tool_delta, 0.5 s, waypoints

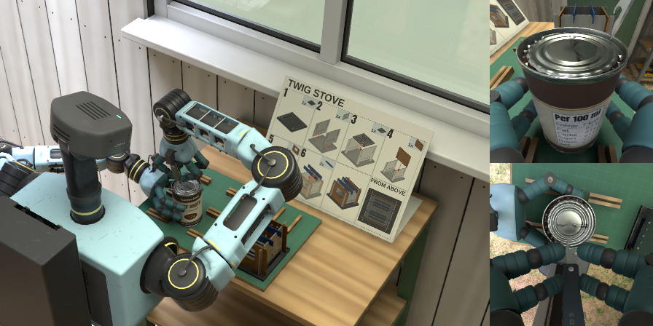R -129 1239 1385, 5 99 9, 93 -1 -37, 9, tips 19 -12 109, 19 13 109, -19 13 110, -19 -13 110. L -120 1349 1409, 84 26 -48, -50 0 -87, 64, tips 19 40 131, 19 -40 131, -19 -41 131, -19 42 131. Base. Camera 1415, 1 65 76, 100 -2 0

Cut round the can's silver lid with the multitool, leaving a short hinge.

R482493504498498528501t500499499i500500500m500480483r500521478 L499499500500500500485t500491500i501516498m501515499r501484499 B500500500
